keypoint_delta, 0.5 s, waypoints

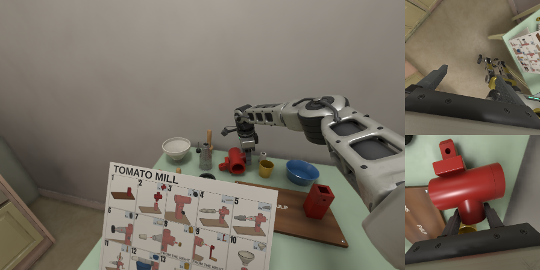R 196 442 562, 19 98 -1, 5 0 100, 50. L -469 -26 -66, 0 100 0, 89 0 45, 110. Base. Head -27 30. Camera 505, 0 50 86, 100 0 0

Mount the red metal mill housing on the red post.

R416477483623448555585447531 L500500500500500499500500499 B500500500 E501500
